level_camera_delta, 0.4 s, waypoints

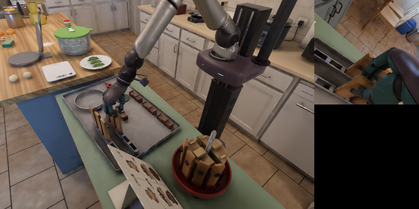R -152 520 529, 0 100 0, -75 0 -67, 7, tips 15 36 124, 23 58 125, 6 58 125, -10 40 62, -21 40 56. Base. Camera 1536, 2 66 75, 100 -4 0

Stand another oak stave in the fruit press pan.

R550450480500471500493t502519493i499490497m500490496r500501495l500501497 B500500500
